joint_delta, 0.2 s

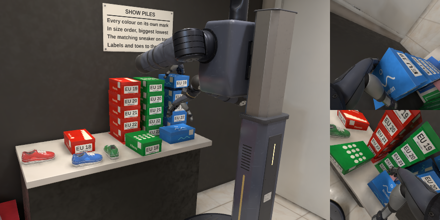R joints 33 20 -75 125 5 -99 60, 364 7 146, -1 -9 -100, 95 30 -3, 96, tips 15 -25 115, 21 118 117, 4 119 117, -12 120 113, -28 115 94. L joints 74 0 -63 70 62 -70 -37, 612 -134 324, 41 9 -91, -1 100 9, 96, tips 15 16 121, 21 -110 121, 4 -108 125, -12 -107 122, -28 -103 103. Torso joints 654. Base. Camera -664 855 508, 78 -57 -23, -58 -81 4

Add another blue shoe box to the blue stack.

R500500500500500500500499t499500500i500500499m500501500r500499500l500501499 L491505498503500506491499t498492502i501506503m500508501r500506501l500501500
